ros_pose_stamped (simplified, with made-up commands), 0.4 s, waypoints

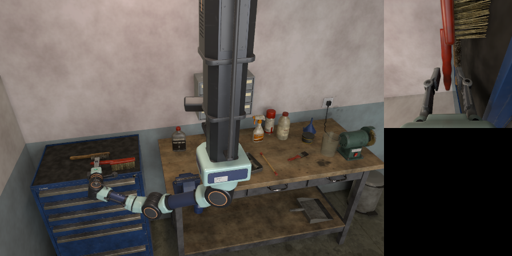R 503 562 105, 100 4 -4, -4 5 -100, 34. Base. Camera -905 263 1146, 84 -14 -53, -18 -98 -2
pose: {position: {x: 0.5028, y: 0.5616, z: 0.1050}, orientation: {x: -0.509, y: 0.511, z: -0.466, w: 0.512}}
gripper: {position: 0.0344}
base: {forward: 0.0000, left: 0.0000, turn_left: 0.000}

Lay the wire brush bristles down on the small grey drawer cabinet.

pose: {position: {x: 0.4216, y: 0.5595, z: 0.1124}, orientation: {x: -0.624, y: 0.522, z: -0.400, w: 0.422}}
base: {forward: 0.0001, left: -0.0001, turn_left: 0.000}
